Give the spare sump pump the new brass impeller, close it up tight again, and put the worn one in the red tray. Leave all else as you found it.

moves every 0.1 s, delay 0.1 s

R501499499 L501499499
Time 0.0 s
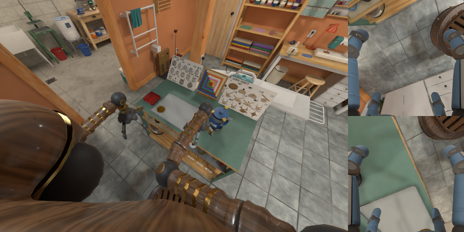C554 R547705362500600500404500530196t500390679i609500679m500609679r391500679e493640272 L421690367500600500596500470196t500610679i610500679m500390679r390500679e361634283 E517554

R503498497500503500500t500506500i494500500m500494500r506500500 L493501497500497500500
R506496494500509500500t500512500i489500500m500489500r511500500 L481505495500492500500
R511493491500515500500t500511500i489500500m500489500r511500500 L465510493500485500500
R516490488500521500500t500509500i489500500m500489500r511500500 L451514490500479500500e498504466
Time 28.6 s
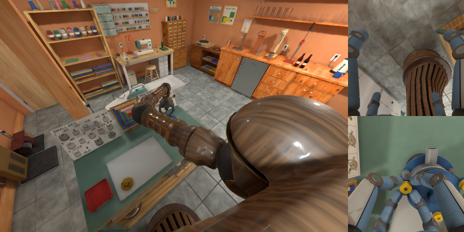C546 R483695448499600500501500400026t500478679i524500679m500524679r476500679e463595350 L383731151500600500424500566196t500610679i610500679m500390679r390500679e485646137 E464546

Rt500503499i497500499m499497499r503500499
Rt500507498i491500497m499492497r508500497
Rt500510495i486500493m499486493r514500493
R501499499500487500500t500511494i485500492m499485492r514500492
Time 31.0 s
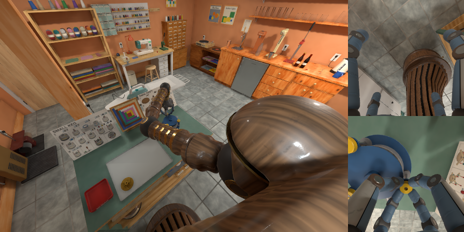C546 R483695448500600500493500600021t500480679i520500678m500520678r479500678e470618345 L383730151500600500425500566196t500610679i610500679m500390679r390500679e485646136 E464546

R501498500500450500500
R501498499500450500500e507509500
R501498499500451500500
R501498500500451500500
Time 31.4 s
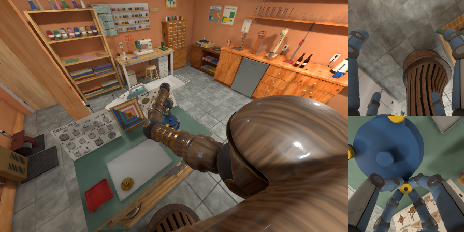C546 R482695448501600500426501568021t500480679i520500678m500520678r479500678e473622344 L383731151500600500424500566196t500610679i610500679m500390679r390500679e485646137 E464546

R501498499500450500500e508509501
R501498499500450501500
R501498500500450501500
R501498500500450500500e509508501
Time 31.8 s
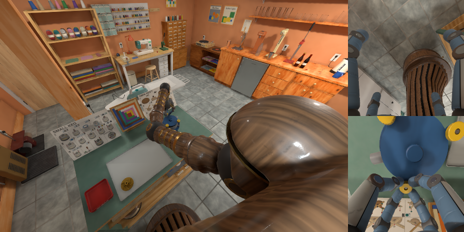C546 R482695448501600500400501499021t500480679i520500678m500520678r479500678e476627344 L383731151500600500424500566196t500610679i610500679m500390679r390500679e485646137 E464546

R501498499500451500500t500507497i492499496m501491495r508501496
R501498499500451501500t500502499i498500499m500498499r502500499
R501498499500457501500t500499500i501500500m500501500r499500500e508507501
R501499499500492500500t500499500i501500500m500501500r498500500
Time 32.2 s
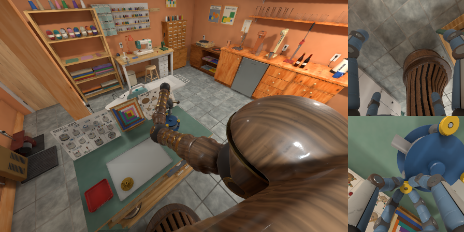C546 R483695448500600500428500430022t500479679i521500678m500521679r479500678e481632344 L383731151500600500424500566196t500610679i610500679m500390679r390500679e485646137 E464546

R501499499500530500500t500498500i502499500m500502500r498500500
R500499499501548500500t500498499i502500499m500502499r498500499e489490500
R501499499500550500500t500493500i506500500m500506500r495500500
R501499500500550500500t500494500r495500500
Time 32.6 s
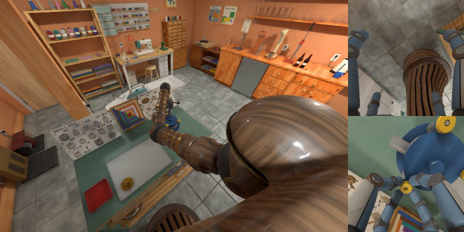C546 R482695448500600500414500450027t500477679i523500678m500524679r476500678e479630344 L383731151500600500424500566196t500610679i610500679m500390679r390500679e485646137 E464546

R501499500500550500500r496500501e490487502
R501500499500550500500t500499500e486483501
R500499499500549500500
R500499499500549499500e491487502
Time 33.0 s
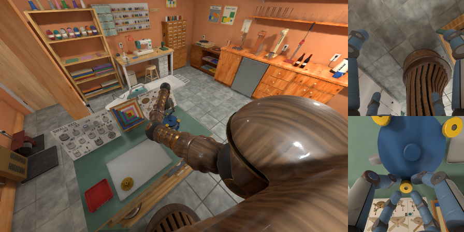C546 R482695448500600500403500524038t500471679i528500679m500529679r472500679e474624344 L383731151500600500424500566196t500610679i610500679m500390679r390500679e485646137 E464546

R501499499500550499500
R501498500500550500500
R502499500500549500500e495488503
R501499499500549500500
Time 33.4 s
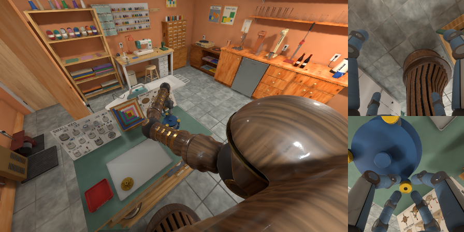C546 R482695448500600500446500584038t500471679i529500679m500529679r472500679e471620345 L383731151500600500424500566196t500610679i610500679m500390679r390500679e486646137 E464546

R501499499500549500500
R501499499500548500500e495489503
R501499500500547500500
R501499499500547500500
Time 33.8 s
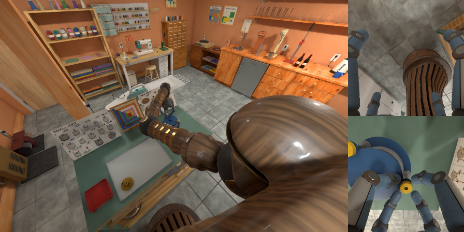C546 R483695448500600500518500598038t500471679i529500679m500529679r472500679e468615345 L383731151500600500424500566196t500610679i610500679m500390679r390500679e485646137 E464546

R501499499500548500500e496491502
R501499500500548500500
R501499500500547500500
R501499499500547500500e497491502
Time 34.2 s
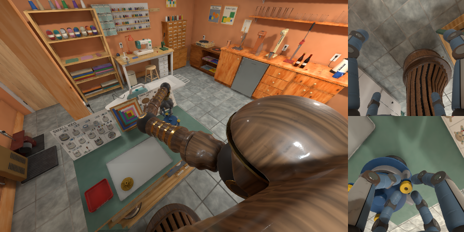C546 R482694448500600500579501561038t500471679i529500679m500529679r472500679e466611346 L383731151500600500425500566196t500610679i610500679m500390679r390500679e485646137 E464546

R501500499500547500500
R501499499500547500500
R501499499500548500500e497491502
R501499499500548500500
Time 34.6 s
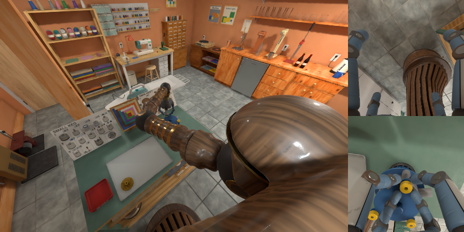C546 R483695448499600500600501494038t500471679i529500679m500529679r472500679e465608347 L383731151500600500424500566196t500610679i610500679m500390679r390500679e485646137 E464546

R501499500500547499500
R501499500500547499500e499493502
R501499500501547500500
R501499499501547500500t500502500i499500500m500499500r501500500e498492503
